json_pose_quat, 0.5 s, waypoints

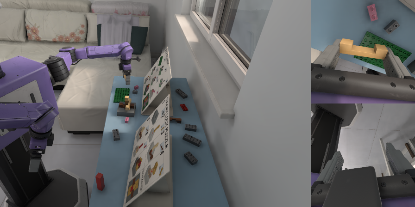R 265 -82 154, -25 -24 -94, 70 -71 0, 94. L 175 683 79, 0 1 -100, 70 -71 0, 87. Base. Camera 853 -363 822, -32 73 -60, 90 44 7
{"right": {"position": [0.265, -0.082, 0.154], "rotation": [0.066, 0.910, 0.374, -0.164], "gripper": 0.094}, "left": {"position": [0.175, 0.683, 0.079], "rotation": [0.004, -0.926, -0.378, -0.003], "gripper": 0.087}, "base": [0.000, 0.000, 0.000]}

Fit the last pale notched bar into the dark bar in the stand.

{"left": {"position": [0.275, 0.497, 0.139], "rotation": [0.003, -0.972, -0.235, -0.003], "gripper": 0.077}}
